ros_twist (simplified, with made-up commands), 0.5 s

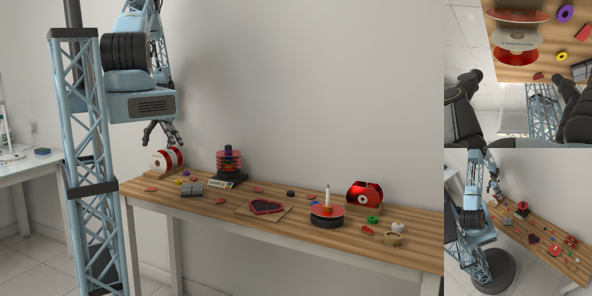R 290 573 968, -27 -19 -94, 53 -85 3, 131, tips 0 -79 176, 30 125 157, 0 76 178, -30 124 157. Camera -195 -1181 1403, 42 87 -25, 90 -44 -3

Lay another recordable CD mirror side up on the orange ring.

twist: {linear: {x: -0.001, y: 0.004, z: -0.003}, angular: {x: 0.01, y: 0.00, z: 0.01}}
gripper: {position: 0.131}
thumb: {thumb_x: 0.000, thumb_y: 0.000, thumb_z: 0.000}
index: {index_x: 0.000, index_y: 0.000, index_z: 0.000}
middle: {middle_x: 0.000, middle_y: 0.000, middle_z: 0.000}
ring: {ring_x: 0.000, ring_y: 0.000, ring_z: 0.000}
